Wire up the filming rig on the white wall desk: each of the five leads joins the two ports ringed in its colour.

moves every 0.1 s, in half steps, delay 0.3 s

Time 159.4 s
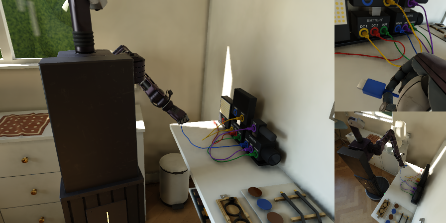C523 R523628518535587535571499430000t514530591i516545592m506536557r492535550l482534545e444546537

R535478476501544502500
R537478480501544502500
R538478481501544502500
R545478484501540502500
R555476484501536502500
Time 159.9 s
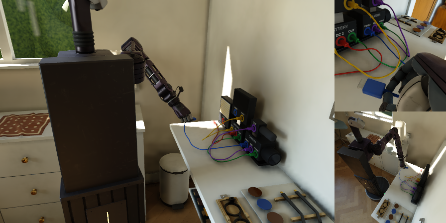C523 R530623512543588521542501409000t514530591i516545592m506536557r492535550l482534545e457537539

R576472485501524502500
R599468488e587488490
R611468494e588498487
R610474500
R596482505t501504498i501496498r500500501l500500501
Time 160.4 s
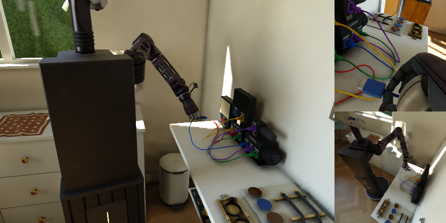C523 R543618508546588508513503401000t514530591i516545592m506536557r492535550l482534545e472532539

R583488508t501505498m500501499
R563494510i501495497r500500499l500500499
R546496508m500501498r500501498
R525500504
Rt500503498i500497498
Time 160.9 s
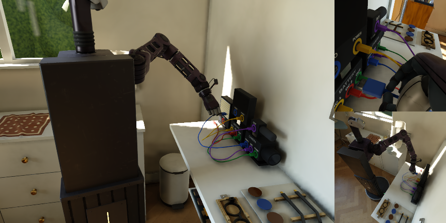C523 R568613508546588508512503401000t515530591i516545592m506537556r492535550l482534546e492533535

R500498500m500499501r500500501l501500501
R497498500m500499502
Rt500503499r500499502
hold
R503498500506500501500
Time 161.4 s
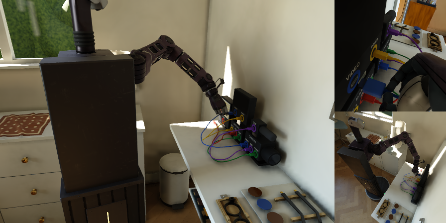C523 R573613509546588508512503401000t515530590i516545592m506537555r492535549l482534545e495534534

R506498501511500502500
R507498502
R506498501
R506498501
R507498500
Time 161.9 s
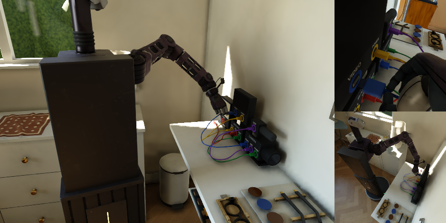C523 R574613510546588511512506401000t514530591i516545592m506537556r492535551l482534545e496533533

R508498501
R508498501
R508500501
Rt502504498i501496498r500500499
Rt502505498i501495498m500500499
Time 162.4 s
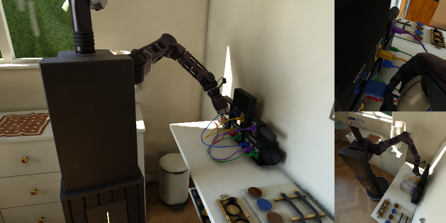C523 R576612510546588512512508401000t514530591i516545592m506537556r492535551l482534545e498533532

Rr500501498l500500499
Rt502506497i501494497m500500498
R502500499r500501498l500500498
R492500496m500501498
R486500495l500501499
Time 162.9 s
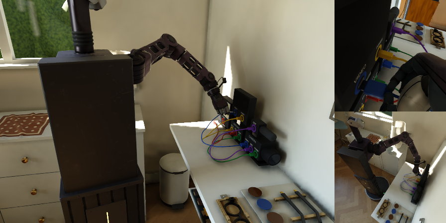C523 R576612510546588512512507401000t514530591i516545591m506537556r492535550l482534545e498533532

hold
Rt501504498i501496498
Rt500503499i500497499m500500501r499500501l500500501
Rm500499502r500499502l500499502
Rm500499503r500499502
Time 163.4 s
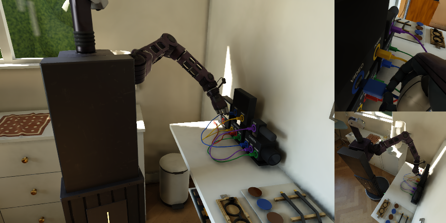C523 R575613510546588512512508401000t514530590i516545592m506538553r492536548l482535543e497532533

Ri501497498
R500498500497500500500
R501496502494500499500
R503496500
R504498499
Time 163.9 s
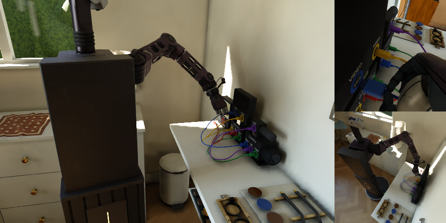C523 R574613510546588512512508401000t514530591i516545592m506537556r492535550l482534545e497532533

R506498498
R507498500
R507498502
R508500501
R508500501t501504498i500496498
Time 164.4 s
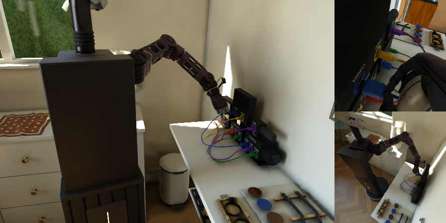C523 R575612510546588510512505401000t514530591i516545592m506537556r492535550l482534545e497534533

Rt501505498
Ri501495498m500500499r500500499
Rt502506498m500501498r500501499l500501499
Rt502506497i501494497m500500498r500501498
R503502500m500500498l500501498
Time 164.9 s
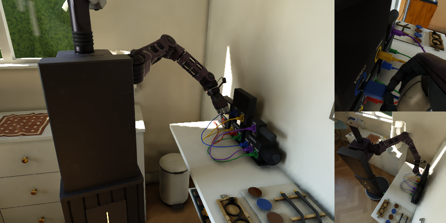C523 R576612510546588510512505401000t513530591i516545592m506537556r492535550l482534545e498534533

R493502498m500501498
R488500497
hold
R490496497t500504498i501496498
Rt500503499i501497499m500499502r500500501l501499501
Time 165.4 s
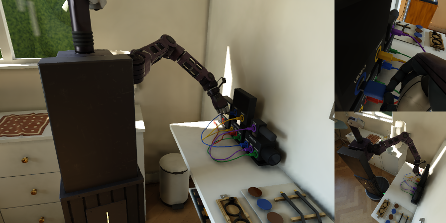C523 R576612510546588510512505401000t514530591i516545592m506537554r492536548l481535543e497534533

Rm500499503l501499502
Rr500499502
Rt501503499i500498499m500500502l500500502
Ri500498499l500500501
hold
